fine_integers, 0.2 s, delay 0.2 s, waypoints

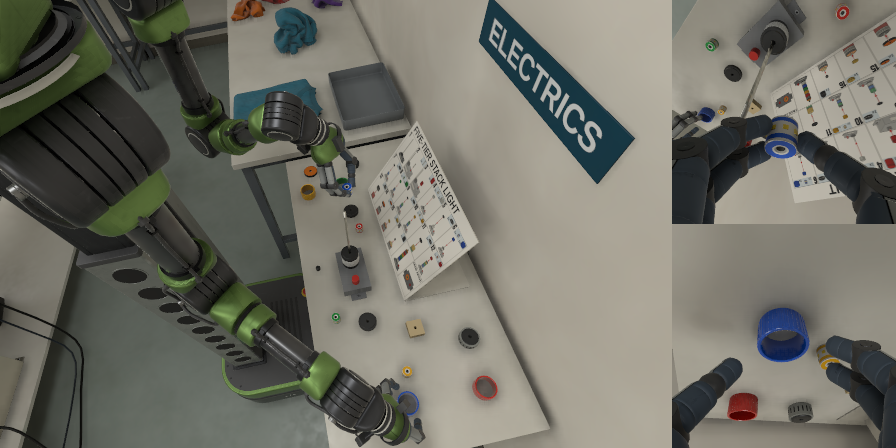R 387 -440 66, 37 21 -91, -44 90 3, 65, tips 0 -41 145, 12 40 147, -12 40 147. L 366 6 320, 25 -34 -91, 70 71 -7, 17, tips 0 17 145, 12 -17 146, -12 -16 146. Base. Camera 301 -519 947, 3 56 -83, 98 -18 -9
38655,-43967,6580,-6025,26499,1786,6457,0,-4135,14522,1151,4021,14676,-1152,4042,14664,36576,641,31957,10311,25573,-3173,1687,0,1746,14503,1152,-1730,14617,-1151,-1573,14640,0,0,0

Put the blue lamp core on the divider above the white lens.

38662,-43994,6564,-6039,26574,1787,6492,0,-4112,14528,1151,4054,14678,-1152,4026,14668,34964,-3546,31918,10807,25467,-3371,187,0,1340,14364,1151,-1429,14525,-1151,-1325,14526,58,11,3
